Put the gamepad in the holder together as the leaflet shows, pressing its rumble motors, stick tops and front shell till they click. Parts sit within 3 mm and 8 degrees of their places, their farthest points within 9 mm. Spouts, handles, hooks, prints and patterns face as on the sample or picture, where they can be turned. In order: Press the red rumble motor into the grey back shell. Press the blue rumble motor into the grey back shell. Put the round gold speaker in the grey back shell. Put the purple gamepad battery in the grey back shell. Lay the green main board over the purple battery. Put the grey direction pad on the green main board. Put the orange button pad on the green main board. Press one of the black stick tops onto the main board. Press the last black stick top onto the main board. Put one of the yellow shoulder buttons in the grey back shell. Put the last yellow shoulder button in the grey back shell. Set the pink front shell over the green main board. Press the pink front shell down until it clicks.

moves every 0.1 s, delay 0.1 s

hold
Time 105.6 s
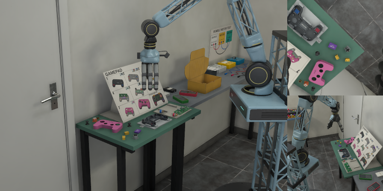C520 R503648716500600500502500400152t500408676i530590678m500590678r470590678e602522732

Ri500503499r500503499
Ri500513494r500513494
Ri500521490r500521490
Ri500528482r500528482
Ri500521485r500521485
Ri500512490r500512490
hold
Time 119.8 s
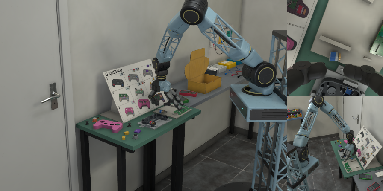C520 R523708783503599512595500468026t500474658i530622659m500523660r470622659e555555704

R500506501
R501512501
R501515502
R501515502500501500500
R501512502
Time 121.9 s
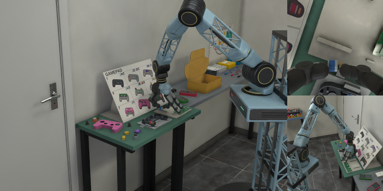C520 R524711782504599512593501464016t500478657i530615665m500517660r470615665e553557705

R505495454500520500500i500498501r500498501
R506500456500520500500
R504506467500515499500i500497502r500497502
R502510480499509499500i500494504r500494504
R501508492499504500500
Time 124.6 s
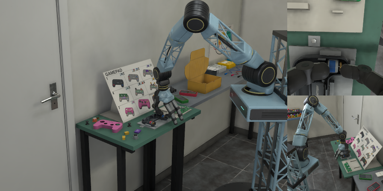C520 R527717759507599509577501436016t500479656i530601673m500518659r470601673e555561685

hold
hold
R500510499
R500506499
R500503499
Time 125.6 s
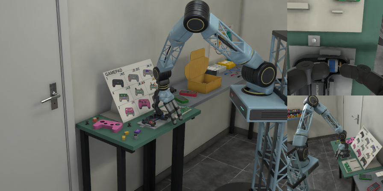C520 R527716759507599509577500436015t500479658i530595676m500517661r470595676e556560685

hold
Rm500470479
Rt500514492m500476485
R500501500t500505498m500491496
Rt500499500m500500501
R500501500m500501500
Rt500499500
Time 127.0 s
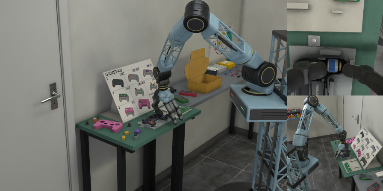C520 R527716759507599509577500436024t500475658i530601674m500522661r470601674e556560685

R479473486502499497500
R464478477503497495500i500510492r500510492
R458487474504496495500i500506495r500506495
R459493476504496496500e494528469
R459497478503497496500e491538466
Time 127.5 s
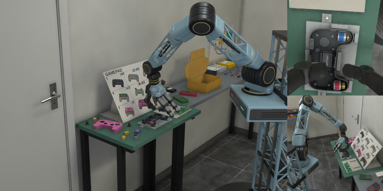C520 R513704751512598513579498439023t500476658i530623659m500522660r470623659e560563671

R458499478503496496500e489548463
R458500479503495496500e489554464
R457500481504495497500e488556470
R455501482504494497500e487557477
R451501482504493496500e486558484
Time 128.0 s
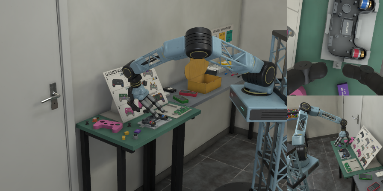C520 R488702738519596522584496446023t500476658i530624657m500522660r470624657e553595651

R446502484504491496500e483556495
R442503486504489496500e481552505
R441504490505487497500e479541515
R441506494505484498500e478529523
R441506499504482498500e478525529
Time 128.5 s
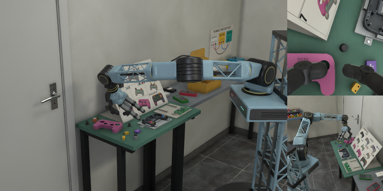C520 R458703731522591535593492463023t500476658i530624657m500522660r470624657e542620655

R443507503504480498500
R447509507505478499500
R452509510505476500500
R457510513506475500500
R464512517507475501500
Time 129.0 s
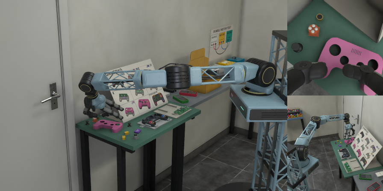C520 R432707733511587548599489497023t500476658i530624657m500522660r470624657e534630669

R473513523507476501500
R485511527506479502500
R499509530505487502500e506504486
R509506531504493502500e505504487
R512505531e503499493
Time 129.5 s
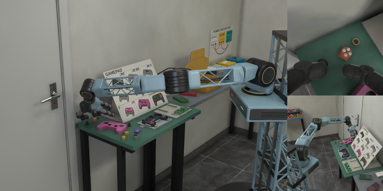C520 R420712745491581558594487532023t500476658i530624657m500522660r470624657e534635669

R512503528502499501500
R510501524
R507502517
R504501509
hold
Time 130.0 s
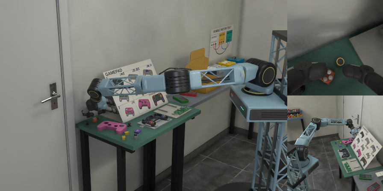C520 R426714759488579560593487535023t500476658i530624657m500522660r470624657e535634667

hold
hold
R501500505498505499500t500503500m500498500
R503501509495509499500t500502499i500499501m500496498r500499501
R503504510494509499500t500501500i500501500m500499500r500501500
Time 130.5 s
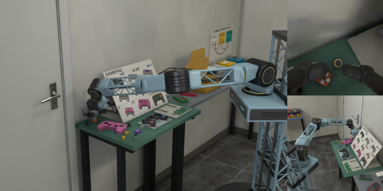C520 R426714760490579560594487532022t500476658i530624657m500521660r470624657e534634669

R503507507496507499500t500501500i500499500m500497499r500499500
R501510504497505499500t500504498i500496504m500494497r500496504
R500512503t500499500i500499500m500500501r500499500
R500511501t500500501i500504496m500502501r500504496
R501509500t500499501i500504496r500504496
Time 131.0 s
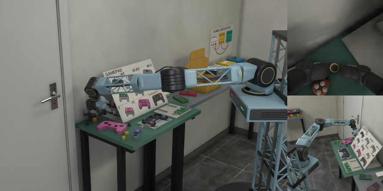C520 R427719763498584555597488522015t500479657i530621660m500517659r470621660e530636677

R501505500
hold
R500500500
hold
Rt500503500m500499500
R500500500t500506500m500495500
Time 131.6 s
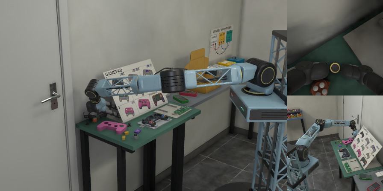C520 R427721763498584555597488522018t500478658i530624657m500520660r470624657e530637677

R500501500
Rm500495500
Rt500503500m500495500
Rt500499499i500499501m500499499r500499501
Rt500499499i500497503r500497503
Ri500496504r500496504
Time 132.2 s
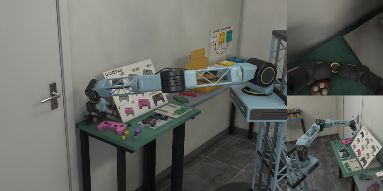C520 R427721763498584555597488522010t500482658i530624657m500515660r470624657e530637677

Rt500501500i500495504m500498500r500495504
hold
Ri500498501r500498501
Ri500499501r500498502
hold
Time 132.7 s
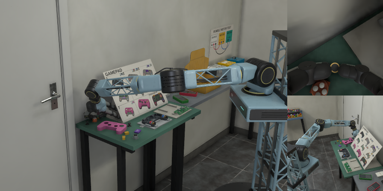C520 R427721763498584555597487522009t500482658i530618662m500515660r470620661e530637678

R500496500t500501499i500498502m500498499r500497503
R500490500i500497503
R499486499t500502499i500497502m500497498r500499501
R499485497500499500500
R497487492i500500499r500501499
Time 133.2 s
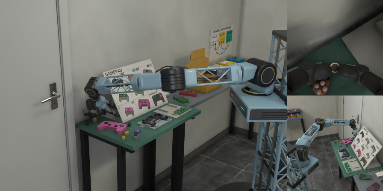C520 R427717763498584555597488522009t500482658i530615665m500515660r470618663e530635677

R494488486i500498501
R492492480
R492495476
R493496472500501500500e502506494
R494496470499501500500
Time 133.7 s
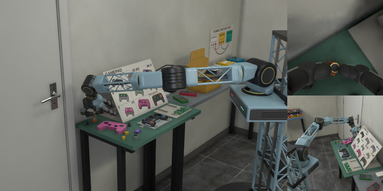C520 R423712751498584555597488522009t500482658i530613666m500515660r470615665e531633675

R499497467
R506497465498500500500
R517496466498498500500
R528493471498496500500
R537492481498495500500
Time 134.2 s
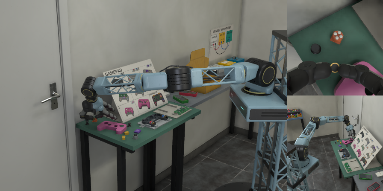C520 R428710735497585553596488524009t500482658i530613666m500515660r470615665e536631665

R542492490498493499500e530472459
R546494498498492499500e529471465
R548494504498491499500e529465472
R550493508498490499500e527459480
R552494512498489499500e526454487
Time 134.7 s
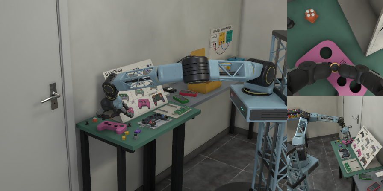C520 R451707732489587548591490540009t500482658i530613666m500515660r470615665e552613644

R554495516498488499500
R552496518498488498500
R549497520499489498500
R545499519499489498500e512455518
R541500519499490498500e508460522
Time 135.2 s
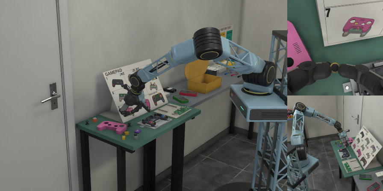C520 R481705742479589540578490562009t500482658i530613666m500515660r470615665e565579647

R538501519499491499500e505467523
R534503519499492499500e503471526
R528504516499493499500e500471532
R522504514499494499500
R521504514499494499500e499471541
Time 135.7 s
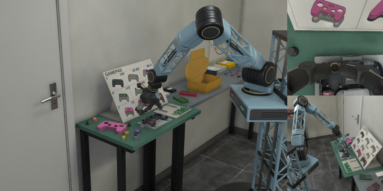C520 R498706751474590535568491573009t500482658i530613666m500515660r470615665e567561665

R522504513499494499500e500475541
R520504513499495499500e499480536
R519505513499496499500e497490523
R519506513499496498500e495503504
R517506512500496499500e493513488
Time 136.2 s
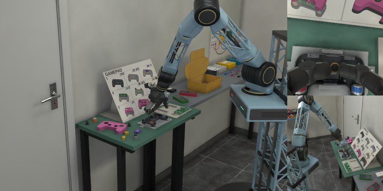C520 R509709758473591531561491579009t500482658i530613666m500515660r470615665e566553679

R516507512500497500500e491518484
R514512512500498500500e487523484
R512515510e485525486
R506509506500499500500e490516492
Re497505497
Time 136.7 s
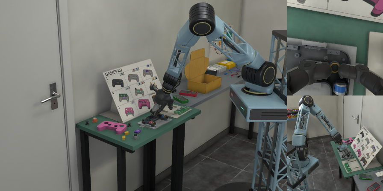C520 R516715763471591530557491581009t500482658i530613666m500515660r470615665e560564672

R501500501
hold
hold
R500501500
R500504500
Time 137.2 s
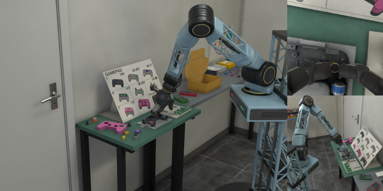C520 R516715763471591530557491582009t500482658i530613666m500515660r470615665e559564671

R500506500
R500506500
R500505500
R500504500
hold
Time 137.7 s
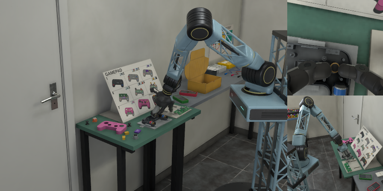C520 R516718763471591530557491582009t500482658i530613666m500515660r470615665e558567670

hold
hold
Rt500501500m500499500r500501499
R500501500t500499500m500501500r500501500
hold
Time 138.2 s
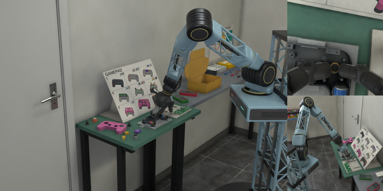C520 R516718763471591530557491582009t500482658i530613666m500515660r470614666e557568670

R500500500r500501499
Rt500498500m500502500
Rt500497500i500503498m500503500r500501499
Rt500498500i500507495r500506495
Ri500509493r500508494
R500498500i500508494r500508494
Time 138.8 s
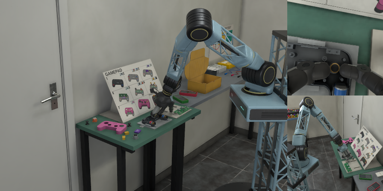C520 R516718763471591530557491582015t500480658i530617663m500518660r470618663e557568669

R499487498500497499500i500505496r500505496
R498477495499491499500i500503497r500502498
R495479488498477497500r500501499
R491489480497463495500i500503497
R488496476498456494500r500503497
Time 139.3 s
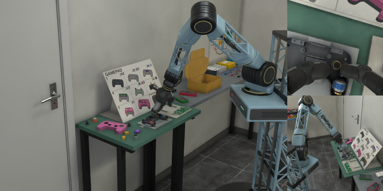C520 R514710759468592521535491593016t500479658i530620661m500518660r470622659e562560673

R487498475498453494500i500505496e495501508
R486499474499452494500i500505496e494503508
R485500475501453494500i500503497e493504506
R485500475502453494500i500501499e494505503
R485500475503453494500i500501499e495506500
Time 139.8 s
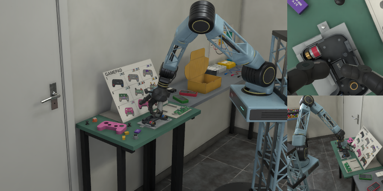C520 R507709745473596494448491585016t500479658i530624658m500518660r470622659e560561675

R484501475504453495500e495507497
R483500476505453496500e497507493
R483500476506453497500e499507492
R482500476506453498500e500506492
R482500476506453499500e501504491
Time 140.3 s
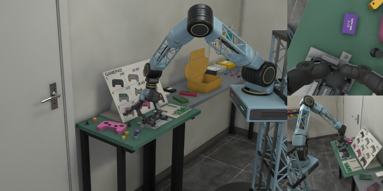C520 R499710732490599488402492519016t500479658i530623658m500518660r470622659e559564673

R482500477506454500500e502503492
R482500478506456502500e503501494
R484501481505460503500e503500496
R488505486504470502500
R492509491502481502500
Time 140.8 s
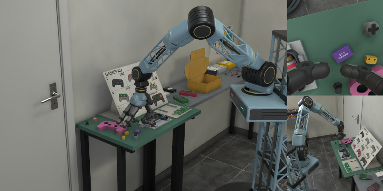C520 R490710720497600494422494438016t500479658i530623658m500518660r470622659e560565669

R496507495501491501500
hold
hold
hold
R500505500t500498500m500502500
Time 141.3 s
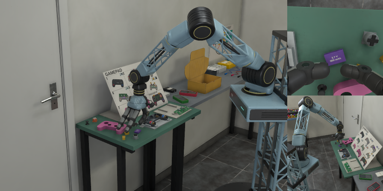C520 R488712718497600496434495425016t500479658i530623658m500518660r470622659e559566669

R500509500t500495500m500505500
R500511500499500500500t500491500m500508500
R500510500t500489501m500511500
R499509500t500490501m500509500e496506499
R499510499e496507498
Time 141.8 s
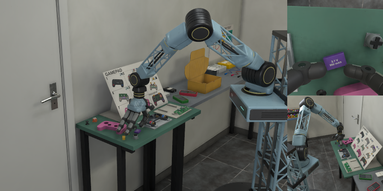C520 R488717718497600495434494425030t500472658i530623658m500525660r470622659e557568670

R500509499m500503500e496505499
R500508500t500498500e497504500
R500504500500500501500e498502500
hold
hold
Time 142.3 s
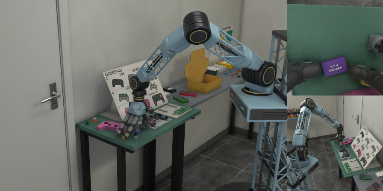C520 R487721717496600496434494425043t500466658i530623658m500532660r470622659e555571670

hold
R500501500t500504500i500501499m500498500r500502498
R500502500t500507500m500495500
hold
Rt500502500i500502498m500495500r500503497
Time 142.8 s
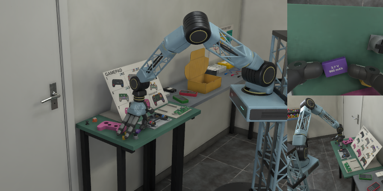C520 R487722717496600496434494425037t500469659i530623659m500530661r470621660e555571670

Rt500500499i500501499m500497499r500502498
Ri500498501m500496498r500499500
Rt500501499i500497503r500498501
Rt500503499i500497502m500496498r500498501
Ri500499501r500501500
hold
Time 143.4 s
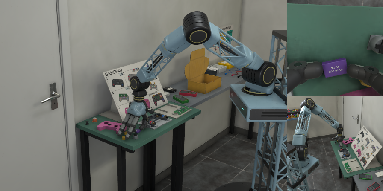C520 R487722717496600496434494425037t500468658i530618663m500529660r470615665e555571670

Ri500496503
Ri500499501r500499500
Rr500496503
Ri500499500r500495503
Ri500499500r500495503
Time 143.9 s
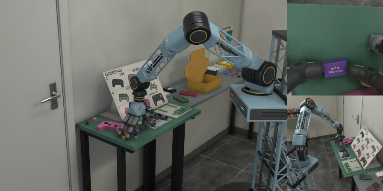C520 R487722717496600496434494425036t500469658i530617664m500528660r470615665e555571670

R500498500
R501488501500501500500i500496502
R502478502500505500500
R506476507500518500500i500496503e512490494
R509482512499532499500e510497489
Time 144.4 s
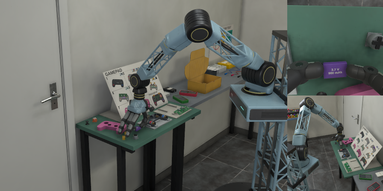C520 R488715718495600496429494430034t500470658i530612667m500527660r470610668e558567668

R511490515499541499500e506503487
R512497516499546499500m500498500e502508486
R512500517499547499500t500501499e500511486
R512501517500547499500t500502500i500514489m500499501r500515489e500512487
R512500517500547500500t500504500m500496501e500512488
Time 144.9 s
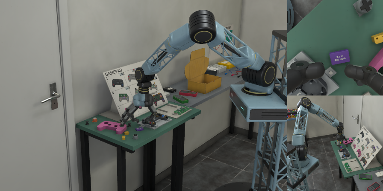C520 R494712727494600498400494504030t500471657i530611668m500525659r470610668e560571662

R513500517499547500500t500504501e499513488
R511500517499547500500t500504500m500496500e497514489
R509500515500540500500t500504500m500495500e497512491
R505500507500521500500m500495500e499506495
Rt500503500m500495500
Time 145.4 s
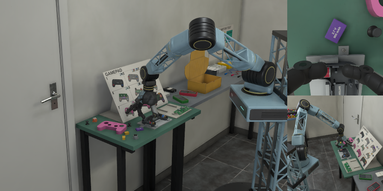C520 R500712735494600502434495575020t500476658i530624657m500520660r470625657e559577657

R500500501500500500500t500503500m500495500
Rt500504500m500495500
R500500500t500504500m500495500
Rt500504500m500495500
Rt500505500m500495500
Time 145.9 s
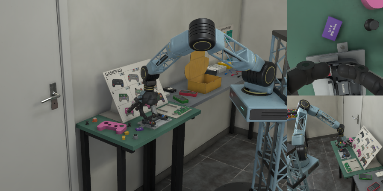C520 R500712735494600501435495576010t500480658i530624657m500513660r470625657e559577657

Rm500495500
Rt500505499
R500497499500503500500t500499499m500507500
R499491498499510501500t500494499m500511500
R497488496499519501500t500490500m500514500
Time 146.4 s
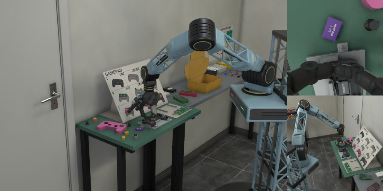C520 R500711735494600502437495577000t500485658i530624657m500508660r470625657e559577656

R495492493499529501500t500488500m500513500e506508485
R493498491499536502500t500488501m500513500e505515480
R493500490499538503500t500489502m500511500e505516480
R493500491499538503500e506516481
R494500491500537503500t500495501e506517481
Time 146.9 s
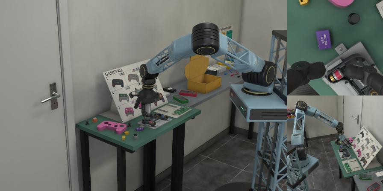C520 R497708731492600503487496599033t500471658i530624657m500528660r470625657e562581649

R494500491500535503500t500498499e507517481
R494500492500534503500e506518482
R494500492501534502500e506520482
R494500491501534502500e506520483
R493501492502533502500e505521484
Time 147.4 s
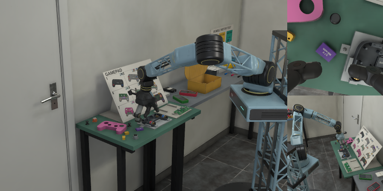C520 R494708726492599510558496581041t500467658i530624657m500531660r470625657e566593637

R493501492502533502500e504523485
R493501492502533502500e503524487
R495506494501528501500e500522491
R497514499501518501500e496520496
R498514501501509501500e496513499
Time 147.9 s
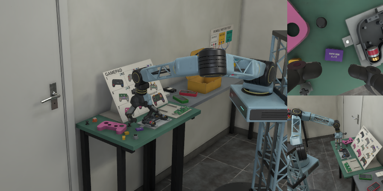C520 R491709723497599517592496539041t500467658i530624657m500531660r470625657e567603631

R499507501e498506500
R500501500e499500501
Re500500500
hold
R500503501
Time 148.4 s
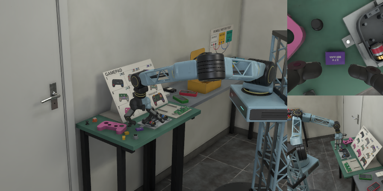C520 R490713723497598518595497531041t500467658i530624657m500531660r470625657e566607631

R500509502
R500514503
R500515503
R500513503499500500500e495508502
R500510502
